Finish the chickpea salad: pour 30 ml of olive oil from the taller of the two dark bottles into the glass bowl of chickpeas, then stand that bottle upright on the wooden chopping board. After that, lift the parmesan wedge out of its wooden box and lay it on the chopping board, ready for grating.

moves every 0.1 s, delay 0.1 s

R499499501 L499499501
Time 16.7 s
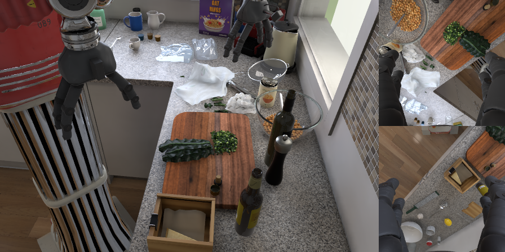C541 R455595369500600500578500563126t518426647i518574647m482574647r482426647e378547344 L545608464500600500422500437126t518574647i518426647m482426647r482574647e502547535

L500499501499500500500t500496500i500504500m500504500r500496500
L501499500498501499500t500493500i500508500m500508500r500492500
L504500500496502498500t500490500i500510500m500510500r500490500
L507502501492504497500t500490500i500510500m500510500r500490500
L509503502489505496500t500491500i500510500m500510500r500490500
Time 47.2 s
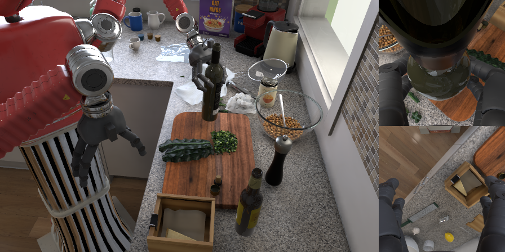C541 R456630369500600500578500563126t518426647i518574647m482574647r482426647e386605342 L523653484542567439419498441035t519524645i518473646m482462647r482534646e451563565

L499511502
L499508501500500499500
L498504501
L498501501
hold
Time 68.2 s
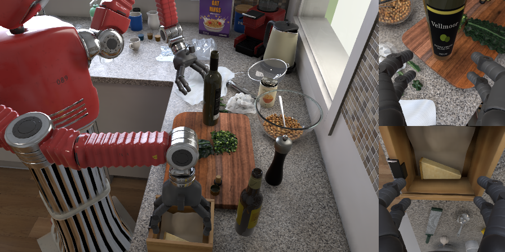C541 R496676357499598482600501497108t518438646i518562646m482562646r482438646e415619375 L508670505544565439419500441088t518552647i518448646m482448646r482552647e464550539

Re500510495 L500518501e495522502
R500499500e500509496 L500516500e496519503
Re500509497 L500515500e497517503
Re500507498 L499512500e497514503
R500500501 L499508501e497511503
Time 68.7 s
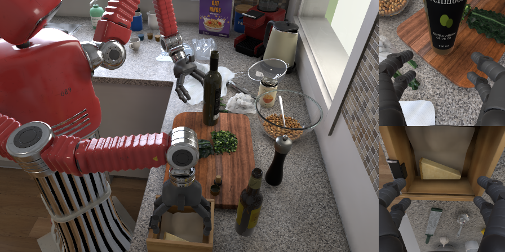C541 R496676358499598482600501497108t518438646i518562646m482562646r482438646e415624373 L508679505545565439419500441088t518552647i518448646m482448646r482552647e462560541

L500503501e497505504
hold
hold
L499499500
hold
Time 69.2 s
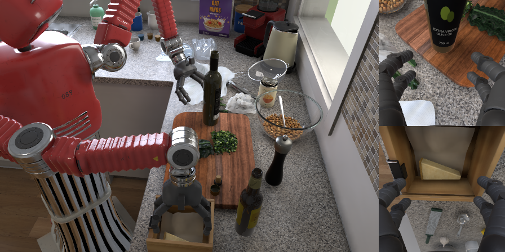C541 R496676358499598482600501497108t518438646i518562646m482562646r482438646e415625373 L508681505544565439419500441088t518552647i518448646m482448646r482552647e461563542

R499499500t500501500i500499500m500499500r500501500
R499500500500501499500t500504500i500496500m500495500r500505500
R499503500500502499500t500505501i500493501m500493501r500507501
R499505500500503499500t500513502i500482502m500482502r500518502
R500505501500502500500t500501500i500499500m500499500r500501500
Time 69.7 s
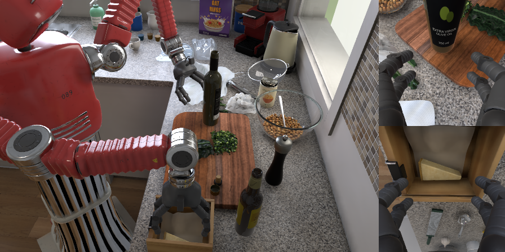C541 R496678358499598482600500495099t518442647i518557647m482557647r482443647e415626372 L508681505544565439419500441088t518552647i518448646m482448646r482552647e460563542

R500504501500502500500t500502500i500494500m500494500r500506500
R500504501t500495499i500508499m500508499r500492499
R499505500
R499505500500501500500i500506499
R500505500
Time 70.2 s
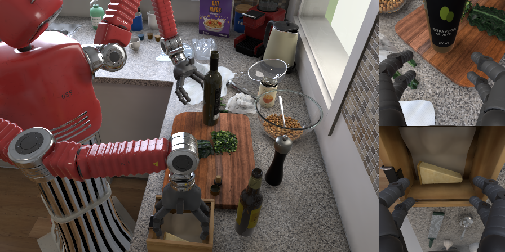C541 R496681358499598482600500492098t518443647i518557647m482556647r482444647e415628372 L508681505544565439419500441088t518552647i518448646m482448646r482552647e460563542

R500505501
R500505501
R499504500
R500504500
R500505500
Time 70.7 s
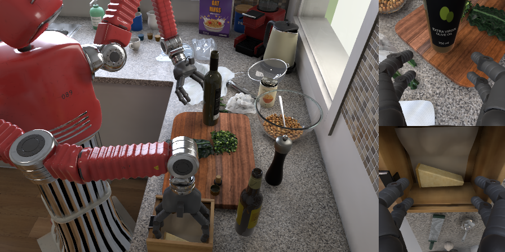C541 R496684358499598482600500492099t518443647i518558646m482558647r482442647e415630372 L508681505544565439419500441088t518552647i518448646m482448646r482552647e460563542

R500505501
R499505501
R499505500
R500505500
R500504500
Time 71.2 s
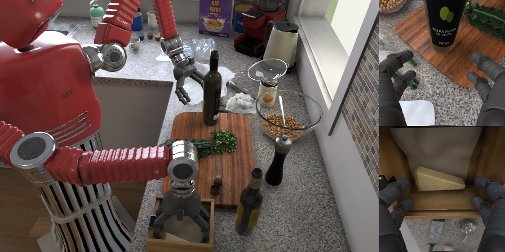C541 R496687358499598483600500492099t518443647i518558646m482558647r482442647e415632372 L508681505544565439419500441088t518552647i518448646m482448646r482552647e460563542

R500504501
R500505500
R500505500
R500505500
R499504501
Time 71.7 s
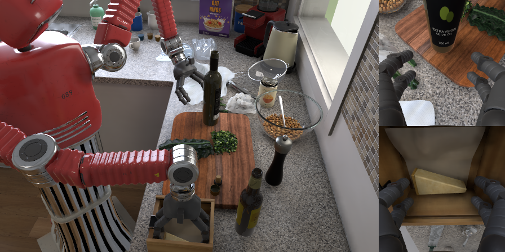C541 R496690358499598482600500492099t518443647i518558646m482558647r482442647e415633372 L508681505544565439419500441088t518552647i518448646m482448646r482552647e460563542

R499503501
hold
hold
hold
Rt500497500i500502500m500502500r500498500
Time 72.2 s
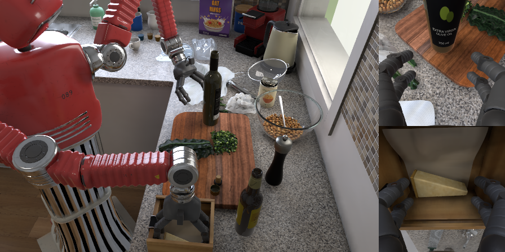C541 R496691358499598482600500492099t518443647i518558646m482558647r482442647e415634372 L508681505544565439419500441088t518552647i518448646m482448646r482552647e460563542

R500500500500499500500
R500502500i500502500
R500504500500499500500m500502500
R500506500i500502500
R500507500t500498500i500503500m500503500
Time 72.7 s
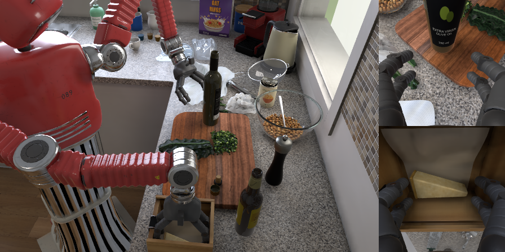C541 R496692358499598483600500493101t518441647i518558647m482558647r482441647e415634373 L508681505544565439419500441088t518552647i518448646m482448646r482552647e460563542

R499506500m500504499
R499506500t500497500
R500507500t500497499
R500499500500500500500r500499500
Ri500503499m500504499
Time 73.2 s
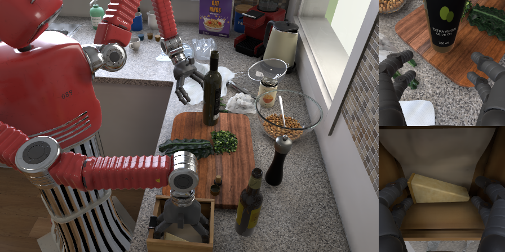C541 R496695358498598483600500493103t518440647i518559647m482559647r482441647e415636373 L508681505544565439419500441088t518552647i518448646m482448646r482552647e461563542

Rt500498499
Rm500505498
Rr500498499
Ri500504499
Rt500499499i500503499m500504499
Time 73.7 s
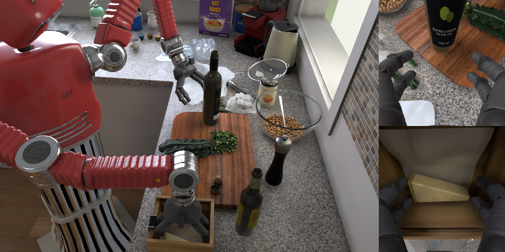C541 R496695358498598483600501493102t518441647i518559647m482558647r482441647e415636373 L508681505544565439419500441088t518552647i518448646m482448646r482552647e460563542

R500498500500499499500t500500499i500501499m500502499r500500499
hold
R499500500t500499500i500501499
R499503501499500498500
R500505501m500504499r500500501
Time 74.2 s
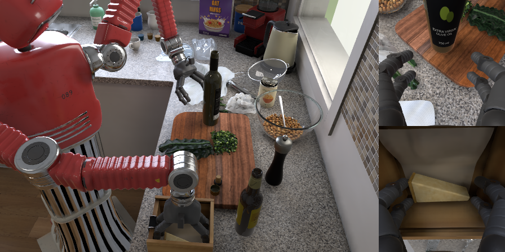C541 R496695358499598483600500493100t518442646i518558646m482557646r482442646e415636373 L508681505544565439419500441088t518552647i518448646m482448646r482552647e460563542

R500506500m500504500
R500505500i500503500
R500504500500499500500t500499500
hold
Rm500504499
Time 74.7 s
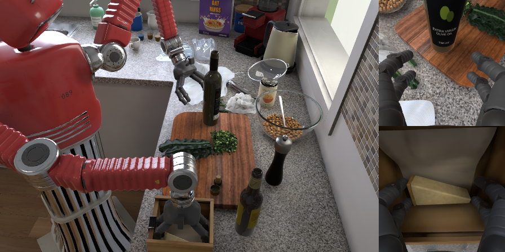C541 R496696358499598482600500493100t518441647i518557647m482558647r482442647e414637372 L508681505544565439419500441088t518552647i518448646m482448646r482552647e461563542

Rt499500500r500499500
Rt500504500i500497500m500498500r500503500
Rt500505500i500496500m500496500r500504500
Ri500496500
Rt500498500i500496500m500501500r500499500
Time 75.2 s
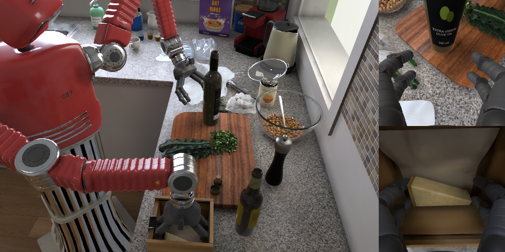C541 R496697358499598482600500493094t518445647i518555647m482556647r482443647e414637373 L508681505544565439419500441088t518552647i518448646m482448646r482552647e461563542

Rt500502500i500495500m500494500r500506500
Rt500509501i500486501m500485501r500515501
Rt500516501i500479500m500476500r500525500
Rt500514500i500481499m500475500r500524500
Rm500473500
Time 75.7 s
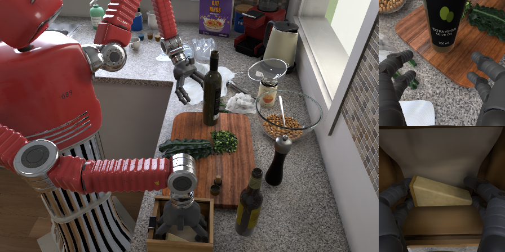C541 R496697357500598482600499494071t518450648i518538647m482556647r482449647e414637372 L508681505544565439419500441088t518552647i518448646m482448646r482552647e460563542

Rt500506500i500499500m500479500r500514500
Rt500501500i500509501m500485501r500507500
Rt500498500i500513501m500489501r500504500
Rt500496500i500514501m500492501r500501500
Rt500496500i500511500m500495501r500499500
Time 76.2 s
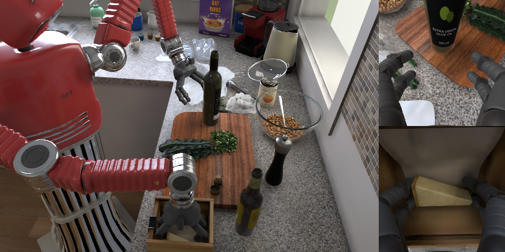C541 R496697358500598482600499494074t518450647i518541647m482556647r482449647e414638372 L508681505544565439419500441088t518552647i518448646m482448646r482552647e460563542

Rt500496500i500509500m500497501r500499500
Ri500506499m500498500r500499500
Rt500503500i500502500r500503500
Rt500510500m500491501r500509501
hold
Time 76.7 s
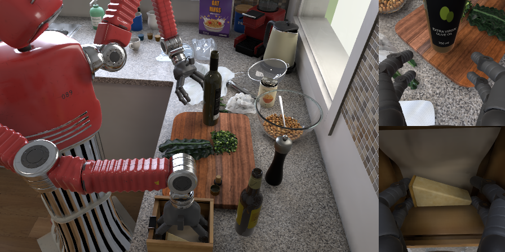C541 R496697358500598482600499494088t518447647i518551647m482556647r482446647e414638372 L508681505544565439419500441088t518552647i518448646m482448646r482552647e460563542

Rt500512500m500490501
Rt500509500m500488501r500505500
hold
Rm500489501
hold
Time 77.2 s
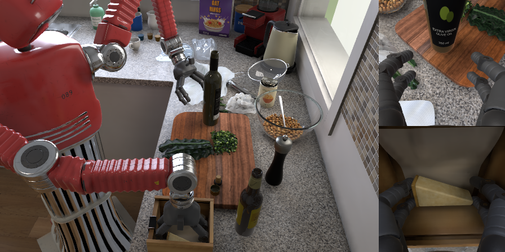C541 R496697358500598482600499494083t518452647i518551648m482557647r482449647e414638372 L508681505544565439419500441088t518552647i518448646m482448646r482552647e460563542

hold
hold
R499497501500501500500
R499495501
R499492500500501500500
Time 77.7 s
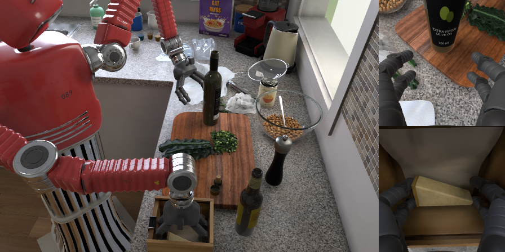C541 R496697358500598482600499493082t518452647i518551648m482557647r482450647e414638372 L508681505544565439419500441088t518552647i518448646m482448646r482552647e461563542

R499490500500501500500
R500487500500501500500
R500484500
R500482501
R499482501
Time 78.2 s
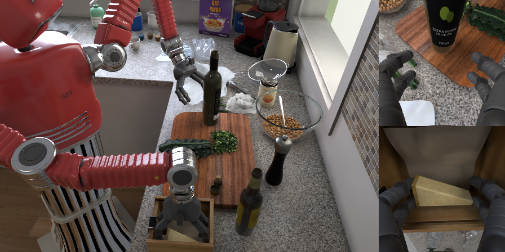C541 R496691358500598482600499492082t518452647i518551648m482557647r482450647e414635371 L508681505544565439419500441088t518552647i518448646m482448646r482552647e460563542

R499482500
R499482500
R500481500
R500479501
R500474501
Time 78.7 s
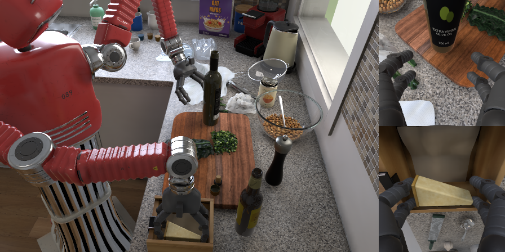C541 R496682357500598482600499492082t518452647i518551648m482557647r482450647e414631371 L508681505544565439419500441088t518552647i518448646m482448646r482552647e460563542

R499471501
R499473500
R499480501
R500489501
hold
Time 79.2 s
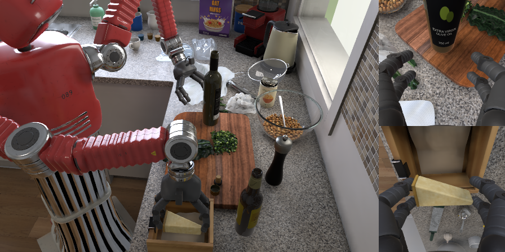C541 R496671358500598482600499492082t518452647i518551648m482557647r482450647e415624372 L508681505544565439419500441088t518552647i518448646m482448646r482552647e460563542

hold
hold
R499498501500498500500
R500498504500496500500
R500498509500490500500
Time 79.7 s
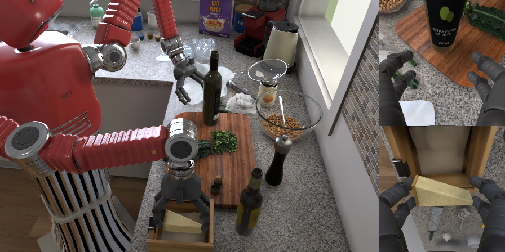C541 R496670358500598482600499494082t518452647i518551648m482557647r482450647e415624372 L508681505544565439419500441088t518552647i518448646m482448646r482552647e461563542

R501497514500485500500
R501497516500482500500e494500492
R501497516500482500500e497499494
R500497516500481500500e496500493
R501496517500480500500
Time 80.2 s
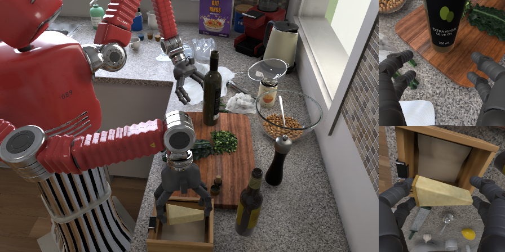C541 R497670365505598483598499521082t518452647i518551648m482557647r482450647e413624369 L508681505544565439419500441088t518552647i518448646m482448646r482552647e461563542

R501496517500480500500
R501497517501481500500
R501497517501481500500
R501497517500481500500
R501497517500481500500
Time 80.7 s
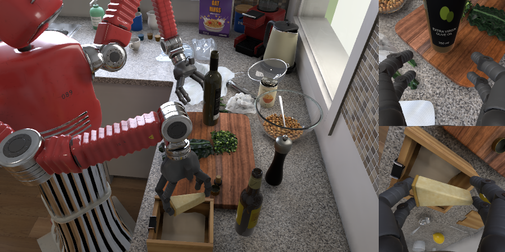C541 R498669374511598486584499554082t518452647i518551648m482557647r482450647e412625367 L508681505544565439419500441088t518552647i518448646m482448646r482552647e461563542

R501497517500481500500
R500497517500481500500
R501498519500480500500
R501500521500480500500
R502501525500481500500
